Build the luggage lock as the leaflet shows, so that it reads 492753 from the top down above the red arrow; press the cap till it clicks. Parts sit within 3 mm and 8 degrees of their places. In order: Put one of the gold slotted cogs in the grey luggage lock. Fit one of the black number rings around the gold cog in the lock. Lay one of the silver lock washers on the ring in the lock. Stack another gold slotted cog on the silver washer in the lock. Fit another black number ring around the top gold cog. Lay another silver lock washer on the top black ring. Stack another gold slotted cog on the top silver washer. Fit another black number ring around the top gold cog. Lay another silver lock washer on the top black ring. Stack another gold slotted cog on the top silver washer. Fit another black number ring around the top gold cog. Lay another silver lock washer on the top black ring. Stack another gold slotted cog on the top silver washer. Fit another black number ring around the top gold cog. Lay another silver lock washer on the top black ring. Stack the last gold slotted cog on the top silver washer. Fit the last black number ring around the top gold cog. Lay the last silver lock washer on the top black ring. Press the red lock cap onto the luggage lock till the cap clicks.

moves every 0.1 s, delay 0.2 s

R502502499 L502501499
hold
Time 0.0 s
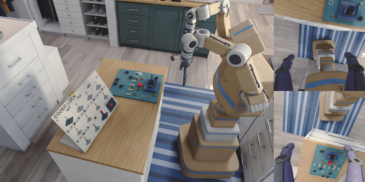C546 R589696553500600500496500400126t500426646i500574647e640636575 L569698473500600500504500600126t500575646i500426647e625644445

hold
L502502498
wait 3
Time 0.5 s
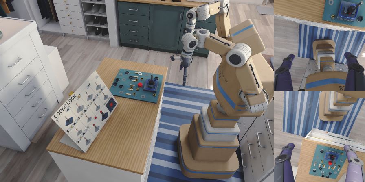C546 R589696553500600500496500400126t500426646i500574647e640636575 L569698473500600500505500600126t500575646i500426647e625644445

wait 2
R502500498t500501500i500499500
R502494498t500512500i500488500
R501489499e509493477
R501492498t500510499i500490499e509494480
R502497498t500507499i500490499
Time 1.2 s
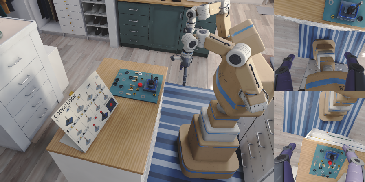C546 R589694553500600500496500400117t500433647i500566647e641636574 L569698473500600500504500600126t500575646i500426647e625644445

Rt500506500i500489500
Rt500506500i500488500
Rt500506500i500488498
Rt500507500i500488494
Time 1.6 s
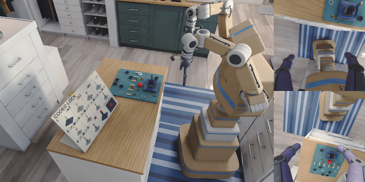C546 R589692553500600500496500400094t500443646i500553647e643634569 L569698473500600500504500600126t500575646i500426647e625644445

R503503499t500508500i500487488
R504504498t500508499i500487486
R504504498t500508496i500494492
Rt500508492i500497495
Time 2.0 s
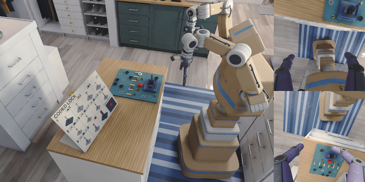C546 R589693553500600500496500400068t500452646i500536638e643634570 L569698473500600500505500600126t500575646i500426647e625644445

Rt500509489i500498498
Rt500512490i500500499
Rt500502500i500499500
R502501499t500500498i500499500 L502500499
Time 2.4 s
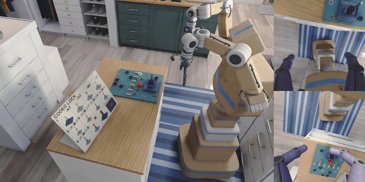C546 R590693553500600500496500400050t500464636i500530631e643634571 L569698473500600500504500600126t500575646i500426647e625644445

R502497499t500500496e497496495 L502497499e501495499
R502493499t500503495e496492496 L502493499e502489496
R502489498t500503498i500498499e497488496 L502489498e502485496
R502486498t500506500i500489496e498484495 L502485498e501483498
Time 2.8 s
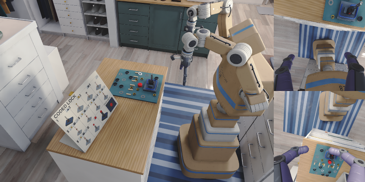C546 R590692553500600500496500400046t500467632i500530631e643634571 L569696473500600500505500600126t500575646i500426647e625643445

R502483499t500501500i500499500e499480494 L502481499e501480499
R502480499t500501499i500502501e501478491 L502479499e501479500
R501476499t500499499i500506502e502477486 L501476499e501481503
R501476499e501477487 L501476498e499482505
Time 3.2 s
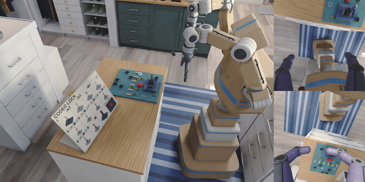C546 R590684553500600500496500400037t500471631i500525629e643627571 L569688473500600500505500600126t500575646i500426647e626635443

R502478499t500499500e500477491 L502478499e499481504
R502480499e500478493 L502479500e500480502
R502480499e500478494 L502479499e500479502
R502480498e499478496 L502479499e500479501
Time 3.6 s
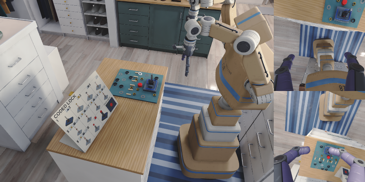C546 R590673553500600500496500400043t500470630i500529631e643617568 L569678473500600500505500600126t500575646i500426647e627626444

R502480498e499478493 L502479499500500500500e500479500
R502479499e500478492 L502478499e501478500
R502479499e500478493 L502478498e501479501
R502479499e500477494 L503476499e501478502
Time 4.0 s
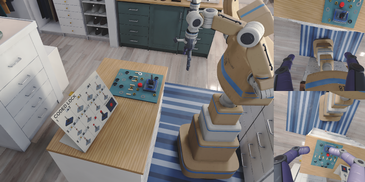C546 R590663553500600500496500400043t500470630i500530631e644607567 L569668473500600500504500600126t500575646i500426647e627616444

R502480499e499478494 L503477499500500500500e501479502
R502481499e499479497 L502479499e500479501
R502481499e499479496 L502480499e500479501
R502480499e500478494 L502479498e500479502
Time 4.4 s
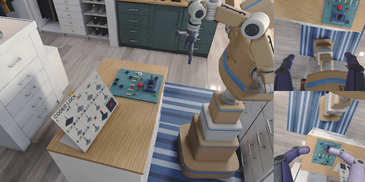C546 R590653553500600500496500400043t500470630i500530631e644597567 L570657473499600500505500600126t500575646i500426647e628605444

R502480498e500478494 L502477498500500501500e500479502
R503480498e500478494 L502478499e500479502
R503480499e499479494 L503479499e500480502
R502480499e499479493 L502479499e499480502
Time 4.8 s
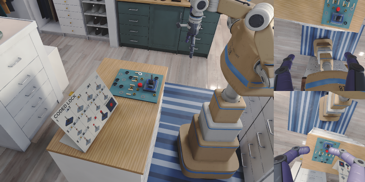C546 R589643553500600500496500400043t500470630i500530631e644587567 L570647473499600500505500600126t500575646i500426647e628595444

R502481499e499479495 L502480499e499480502
R502482499e499478496 L502480498e499480502
R502482499e500479495 L502480498e499480502
R502481498e500478494 L502479499e499480502
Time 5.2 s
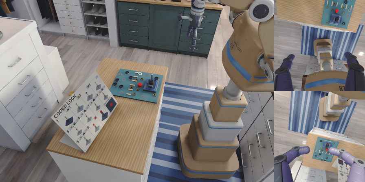C546 R590634553500600500496500400043t500470630i500530631e643578567 L570638473499600500505500600126t500575646i500426647e628586444

R502480498e499478494 L502479499e499479502
R503481499e499479495 L502480498e499480502
R502480499e499479493 L502479498e499480502
R502481499e499479495 L502480499e499480502
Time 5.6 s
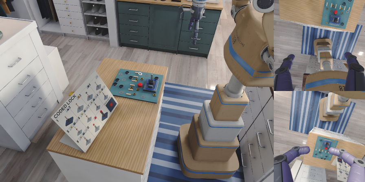C546 R589624553500600500496500400043t500470630i500530631e644568567 L570628473499600500505500600126t500575646i500426647e629576444

R502484498e498479499 L502483499e499480501
R503488498e497481504 L502487498e498481499
R503492499e498486501 L502491498e498487500
R502495499e499492496 L502494499e499494502
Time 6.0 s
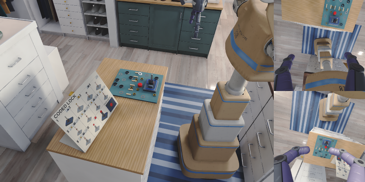C546 R589616553500600500496500400043t500470630i500530631e643559568 L570620473499600500505500600126t500575646i500426647e629567443

R502499499e500497493
hold
hold
R502502499
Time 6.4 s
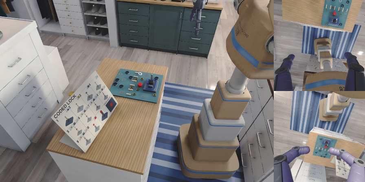C546 R589614553500600500496500400043t500470630i500530631e643555570 L570617473499600500505500600126t500575646i500426647e628563443

R501506500500499499500
R499512503500497498500
R496519506499495497500
R494527509499493496500
R494535512498491494500
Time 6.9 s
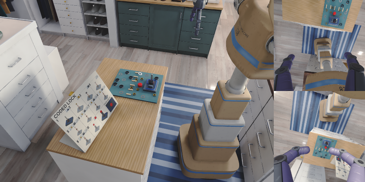C546 R589616554501600500498500400043t500470630i500530631e642556571 L570617473499600500505500600126t500575646i500426647e628563443

R494544514497490493500e473520522
R494551514496489494500e471526526
R496559514494487494500e471531529
R501566514493486494500e473537532
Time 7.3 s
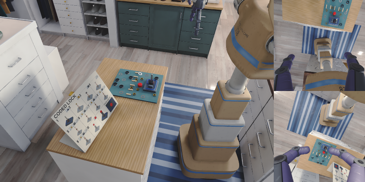C546 R586630559510599497510496401043t500470630i500530631e632562579 L570617473499600500505500600126t500575646i500426647e628563443

R506571513492487494500e476543534
R511575511490488495500e481549536
R518578508488490496500e487554537
R525578506488492498500e496557538
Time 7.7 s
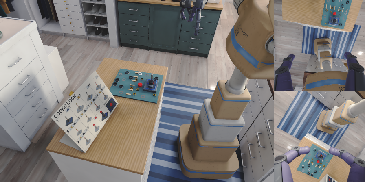C546 R585658565522597490528484405043t500470630i500530631e621579594 L570617473499600500505500600126t500575646i500426647e628563443

R533577505488494499500e506559538
R541575504489496500500e515558536
R547569504490500501500e526554534
R551562505492505502500e537548532
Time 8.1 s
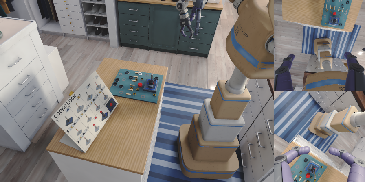C546 R595692568529593476539466415043t500470630i500530631e619605610 L570617473499600500505500600126t500575646i500426647e629562443

R556557506494510502500e548542530
R558548508496517501500e555532527
R557539512499525500500e563520523
R558531517503531498500e569508519
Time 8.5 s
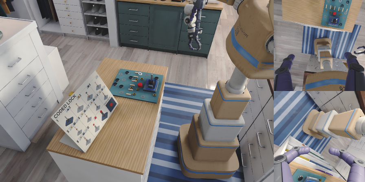C546 R617720571526589463535456417043t500470630i500530631e633627624 L570617473499600500505500600126t500575646i500426647e629562443

R554520522507534497500
R551512526510535496500
R549506530512535496500e558477503
R545499532513531497500e548470497 Le499502504
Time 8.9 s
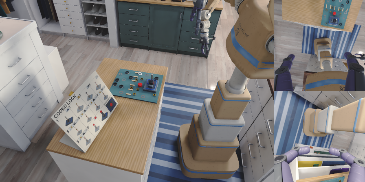C546 R640733578511590459496459409043t500470630i500530631e661631632 L570617474499600500505500600126t500575646i500426647e628563443

R543493535514528496500e540464494
R538490534514525496500e533464492
R533488530514521497500e526469490
R529487527513517498500e519469490
